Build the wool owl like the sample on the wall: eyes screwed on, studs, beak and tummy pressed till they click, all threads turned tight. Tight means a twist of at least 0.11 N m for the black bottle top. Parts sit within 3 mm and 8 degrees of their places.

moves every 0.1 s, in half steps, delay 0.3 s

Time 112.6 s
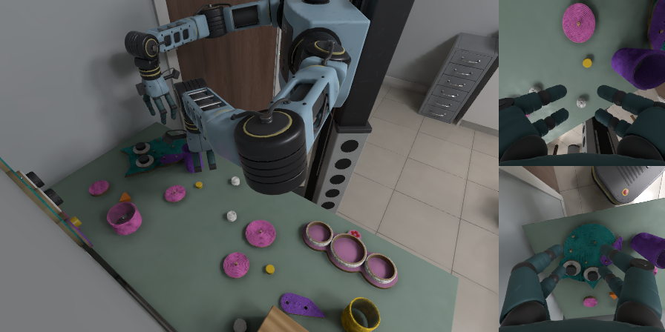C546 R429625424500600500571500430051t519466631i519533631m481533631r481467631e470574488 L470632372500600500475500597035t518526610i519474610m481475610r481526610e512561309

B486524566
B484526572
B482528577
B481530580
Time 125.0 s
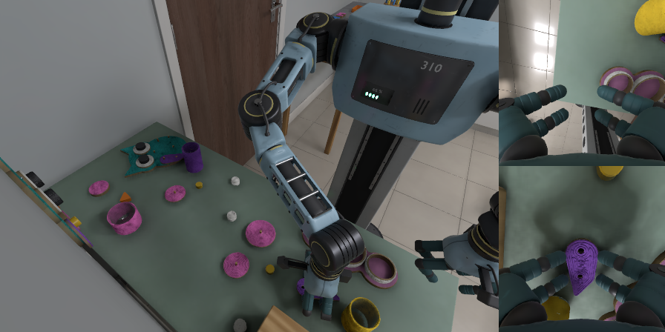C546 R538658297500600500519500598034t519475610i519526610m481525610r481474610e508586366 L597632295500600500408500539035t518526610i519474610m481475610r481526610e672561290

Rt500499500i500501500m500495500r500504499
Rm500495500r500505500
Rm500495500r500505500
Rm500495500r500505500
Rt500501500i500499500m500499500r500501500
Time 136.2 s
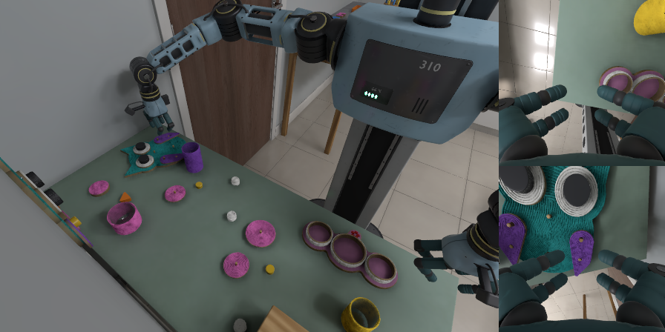C546 R422644429500600500438500578055t519464621i519535620m481535620r481465620e487563459 L597632295500600500408500539035t518526610i519474610m481475610r481526610e672561290

Rt500496499
hold
R503496501t500505500i500494500m500494500r500506500
R502482499t500512500i500488500m500488500r500512500
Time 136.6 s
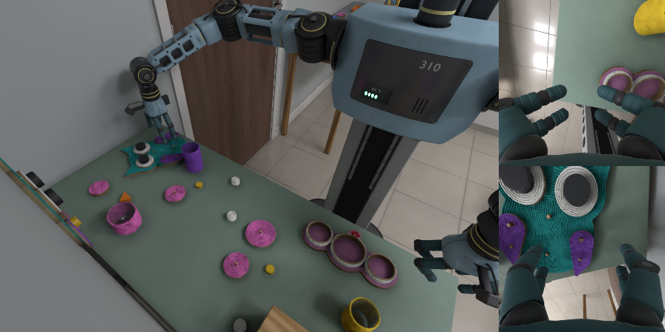C546 R422644429500600500438500578111t519437632i519564632m481564631r481436632e487563459 L597632295500600500408500539035t518526610i519474610m481475610r481526610e672561290

R505466493t500512500
R514440472500506500500t500511500i500489500m500490500r500511500
R529420444500514500500t500512500i500489500m500490500r500510500
R546414408500522500500t500512500i500489500m500489500r500511500
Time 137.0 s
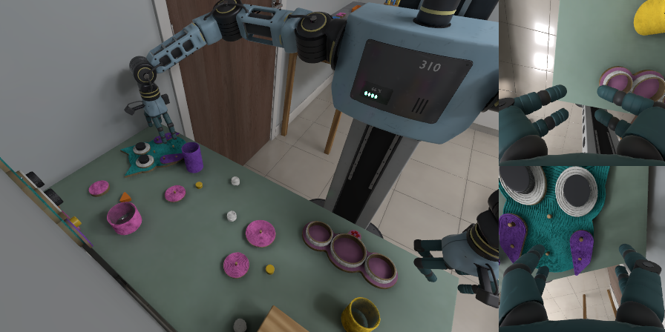C546 R422642429500600500438500578095t519445631i519556632m481557632r481444632e488563460 L597632295500600500408500539035t518526610i519474610m481475610r481526610e672561290

R562422378500530500500t500511500i500489500m500490500r500510500
R574440359500534500500t500512500i500490500m500490500r500510500
R583454349500536500500t500512500i500489500m500489500r500511500
R588468347499538498500t500512500i500489500m500489500r500511500
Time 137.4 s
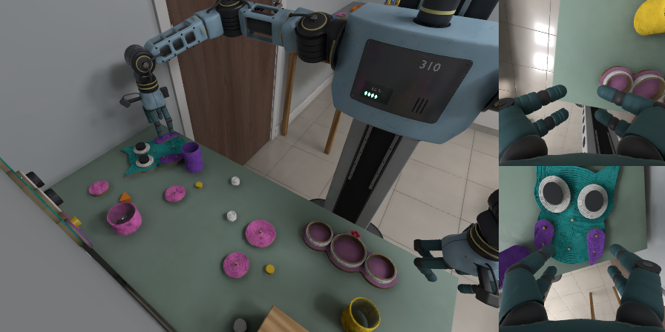C546 R428630416500600500446500584070t519458631i519544632m481546632r481455632e489561461 L597632295500600500408500539035t518526610i519474610m481475610r481526610e672561290

R593478346499538498500t500512500i500489500m500489500r500511500
R598486348499540498500t500505500i500488500m500488500r500512500
R602490351499538498500t500502500i500497500m500492500r500508500e461526419
R605494353497538499500t500505498i500493498m500493498r500507498e464524406
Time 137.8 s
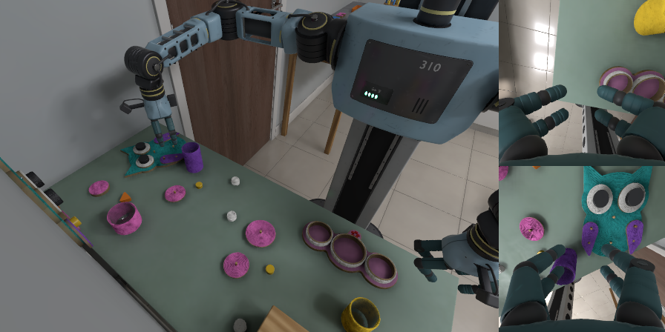C546 R441623391500600500466500594044t519473631i519533632m481534632r481467632e484564454 L597632295500600500408500539035t518526610i519474610m481475610r481526610e672561290

R607496357498538501500t500503499i500495499m500495499r500505499e468524397
R611498359498540501500i500494499m500495499r500505499e473522390
R615500362499540498500t500499501i500498500m500498500r500502500
R618500365499540498500t500502500i500497499m500496499r500504499
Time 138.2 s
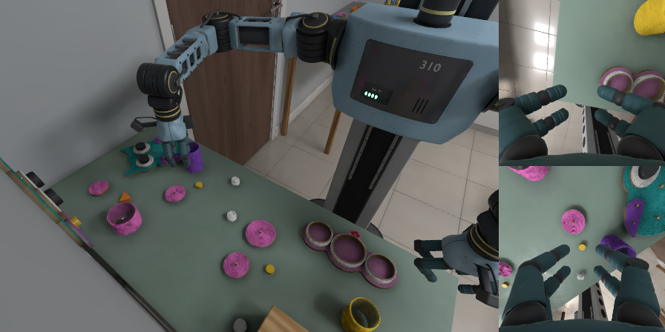C546 R458622366500600500487500599030t519478630i519525631m481525631r481476631e478568440 L597632295500600500408500539035t518526610i519474610m481475610r481526610e672561290

R620504368499538498500t500499500i500501500m500501500r500499500
R623508373498538501500i500500501m500500501
R627512376498538501500t500499501i500501501m500501501r500498501
R628520379498540501500
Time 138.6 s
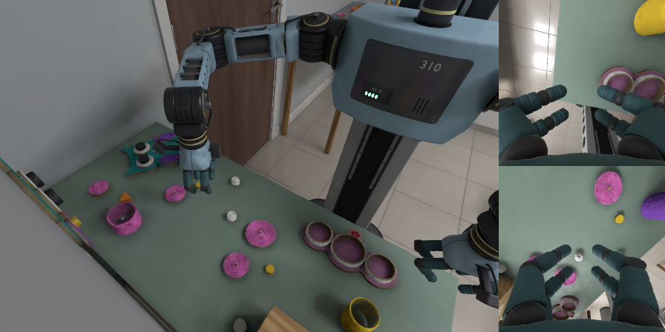C546 R475622346500600501507499600027t519478631i519522630m481522630r481479630e476571425 L597632295500600500408500539035t518526610i519474610m481475610r481526610e672561290

R629528381497540499500
R629546388497538499500
R623562398497534499500
R598580421497528499500
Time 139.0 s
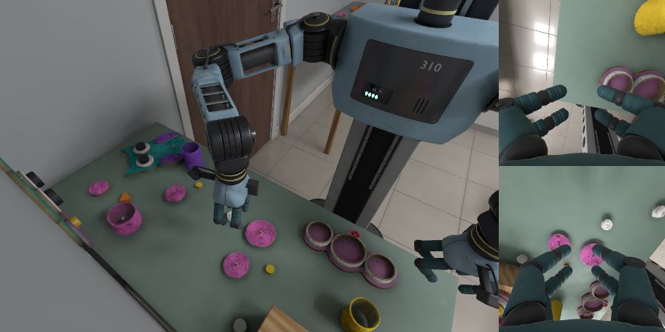C546 R496625324499600501529499596029t519477631i519523631m481523631r481477631e479575402 L597632295500600500408500539035t518526610i519474610m481475610r481526610e672561290

R571590446497520499500
R538582473
R517564489
R504536498
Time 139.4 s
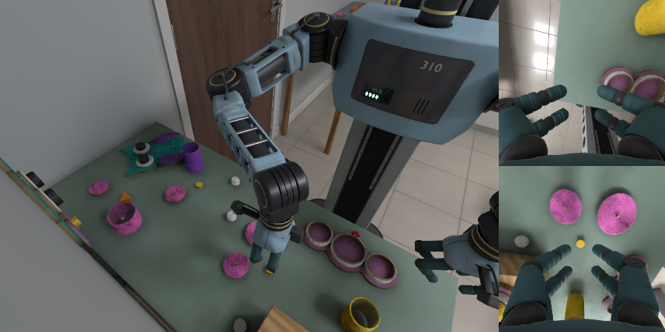C546 R516637307500600501548499588029t519477631i519523631m481523631r481477631e492582379 L597632295500600500408500539035t518526610i519474610m481475610r481526610e672561290

R499518503
hold
hold
hold
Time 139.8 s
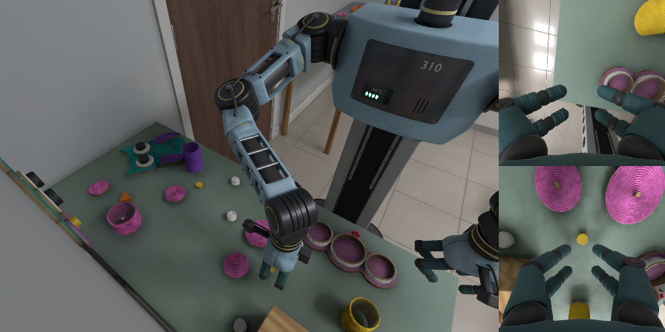C546 R519646305500600500549500587029t519477631i519523631m481523631r481477631e495585378 L597632295500600500408500539035t518526610i519474610m481475610r481526610e672561290

hold
hold
R497498504
R496500505
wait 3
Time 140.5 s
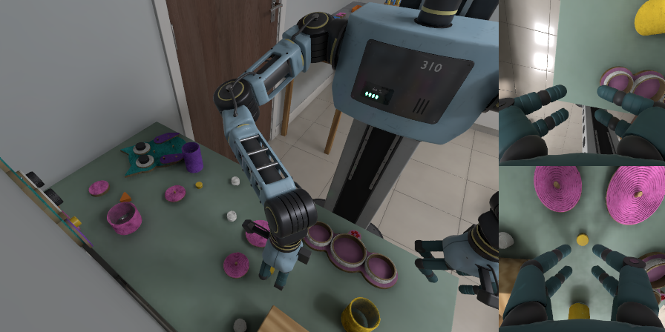C546 R518646305500600500549500587029t519477631i519523631m481523631r481477631e494585378 L597632295500600500408500539035t518526610i519474610m481475610r481526610e672561290

hold
R500512504
R501526506
R501536506
R500536504
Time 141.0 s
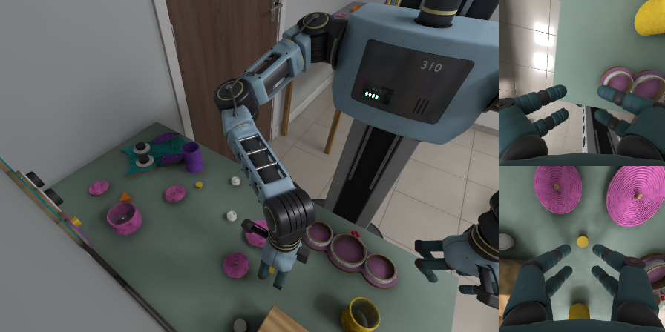C546 R518646305500600500549500587029t519477631i519523631m481523631r481477631e494585378 L597632295500600500408500539035t518526610i519474610m481475610r481526610e672561290

R500528504
R501520502t500506500i500495500m500495500r500505500
R501510502
Rt500506500i500495500m500495500r500505500
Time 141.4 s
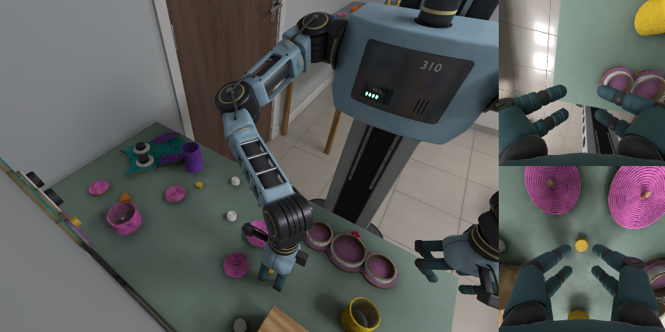C546 R518652306500600500549500587029t519477631i519523631m481523631r481477631e495588379 L597632295500600500408500539035t518526610i519474610m481475610r481526610e672561290

Rt500506500i500495500m500495500r500505500
Rt500506500i500495500m500495500r500505500
Rt500501499i500499500m500495500r500505500
Rm500495500r500505500
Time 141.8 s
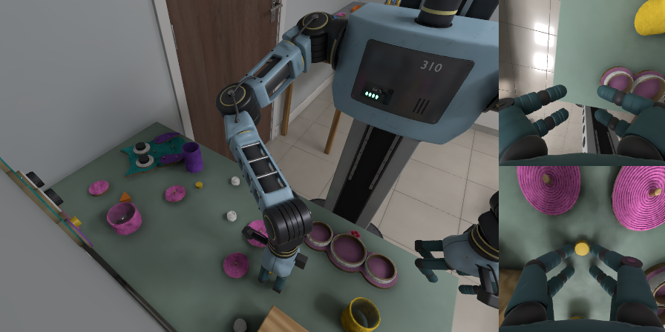C546 R518653306500600500549500587020t519482632i519519631m481518631r481481631e495588379 L597632295500600500408500539035t518526610i519474610m481475610r481526610e672561290

Ri500500499m500495500r500505500
Rm500495500r500505500
Rm500495500r500505500
Rm500495500r500505500
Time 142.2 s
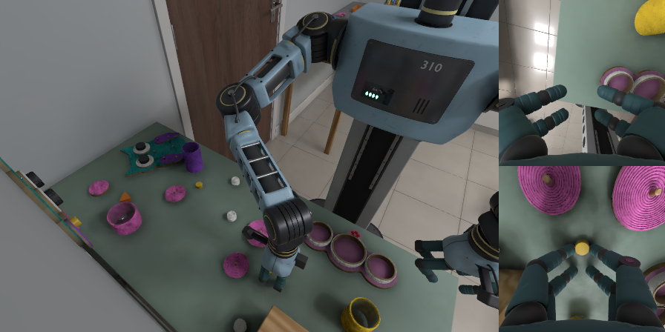C546 R518653306500600500549500587018t519483631i519517631m481513631r481487631e495588379 L597632295500600500408500539035t518526610i519474610m481475610r481526610e672561290

Rm500495500r500505500
Rt500503499i500495498m500497498r500503498
Rt500505498i500491497m500495497r500505497
R499500503i500492498m500494497r500506497
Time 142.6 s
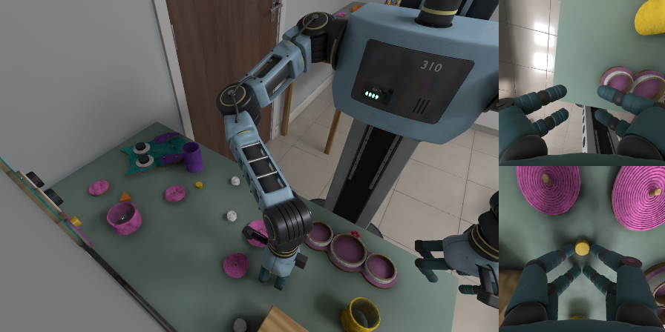C546 R518653306500600500549500587019t519483631i519518631m481508631r481492631e495588379 L597632295500600500408500539035t518526610i519474610m481475610r481526610e672561290

R500486504t500504499i500494499m500495498r500505498
R497466504m500496498r500504498
R486434508t500503500i500495499r500503499
R465408512
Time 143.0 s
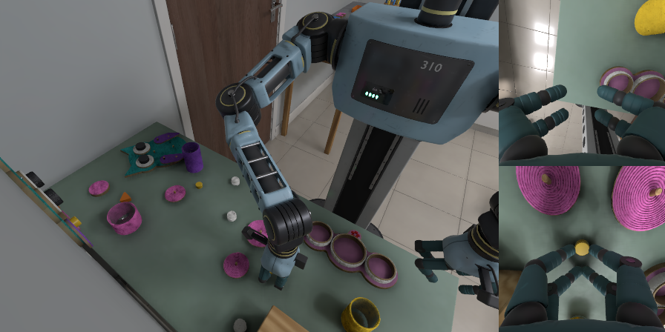C546 R518654306500600500549500587016t519484630i519517630m481506630r481494630e495588379 L597632295500600500408500539035t518526610i519474610m481475610r481526610e672561290

R432396525
R399398536
R372416550
R358434562
